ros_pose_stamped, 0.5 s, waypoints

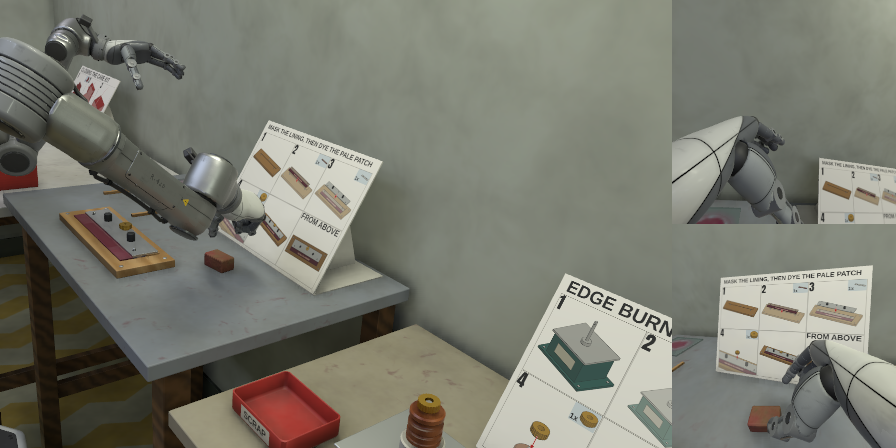R 648 -345 107, -5 61 -79, 100 9 0, 33, tips 13 17 135, 16 85 136, 6 47 80, -11 43 71. L 639 111 347, 41 -73 -56, -91 -31 -26, 104, tips 9 10 133, 25 -112 135, 7 -113 135, -11 -113 131. Camera 199 -1450 558, 51 79 -34, 86 -51 9
right_pose: {position: {x: 0.6483, y: -0.3453, z: 0.1065}, orientation: {x: -0.639, y: -0.697, z: -0.219, w: 0.240}}
right_gripper: {position: 0.0328}
right_thumb: {thumb_x: 0.0130, thumb_y: 0.0167, thumb_z: 0.1345}
right_index: {index_x: 0.0164, index_y: 0.0849, index_z: 0.1356}
right_middle: {middle_x: 0.0062, middle_y: 0.0466, middle_z: 0.0802}
right_ring: {ring_x: -0.0106, ring_y: 0.0432, ring_z: 0.0710}
left_pose: {position: {x: 0.6386, y: 0.1107, z: 0.3467}, orientation: {x: 0.680, y: -0.562, z: 0.440, w: 0.171}}
left_gripper: {position: 0.1037}
left_thumb: {thumb_x: 0.0088, thumb_y: 0.0099, thumb_z: 0.1331}
left_index: {index_x: 0.0249, index_y: -0.1125, index_z: 0.1348}
left_middle: {middle_x: 0.0065, middle_y: -0.1125, middle_z: 0.1353}
left_ring: {ring_x: -0.0113, ring_y: -0.1132, ring_z: 0.1313}

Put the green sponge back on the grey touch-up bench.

right_pose: {position: {x: 0.6492, y: -0.3512, z: 0.1165}, orientation: {x: -0.639, y: -0.698, z: -0.218, w: 0.241}}
right_thumb: {thumb_x: 0.0135, thumb_y: 0.0167, thumb_z: 0.1346}
right_index: {index_x: 0.0163, index_y: 0.0846, index_z: 0.1356}
right_middle: {middle_x: 0.0062, middle_y: 0.0466, middle_z: 0.0803}
right_ring: {ring_x: -0.0106, ring_y: 0.0438, ring_z: 0.0708}
left_pose: {position: {x: 0.6391, y: 0.1108, z: 0.3465}, orientation: {x: 0.679, y: -0.562, z: 0.440, w: 0.171}}
